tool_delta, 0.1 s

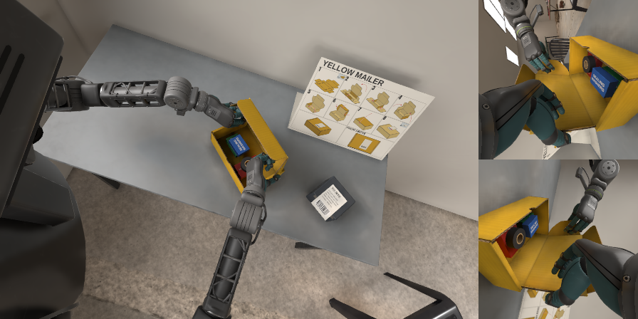R 209 750 256, 78 46 43, -43 -10 90, 36, tips 15 7 124, 23 58 126, 6 58 125, -10 41 66. L 109 748 436, 76 47 46, -56 11 82, 35, tips 15 -8 124, 24 -59 125, 6 -57 126, -10 -40 66. Base. Camera 913, 13 93 34, 99 -14 0

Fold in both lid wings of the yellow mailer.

R500498499499500499495t500501500i500494500m500495500r500500500 L500501499501500501495t500499500i500505500m500506500r500500500 B500500500
